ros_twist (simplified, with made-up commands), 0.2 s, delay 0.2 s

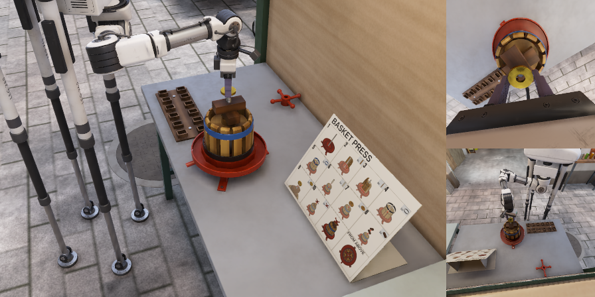R 651 -153 1055, 0 0 -100, 8 -100 0, 49. Base. Camera 782 -1337 1798, -10 76 -64, 99 12 -1

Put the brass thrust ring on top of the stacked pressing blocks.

twist: {linear: {x: -0.001, y: 0.001, z: -0.062}, angular: {x: 0.00, y: 0.00, z: 0.00}}
gripper: {position: 0.039}
cmd_vel: {linear: {x: 0.000, y: 0.000}, angular: {z: 0.00}}
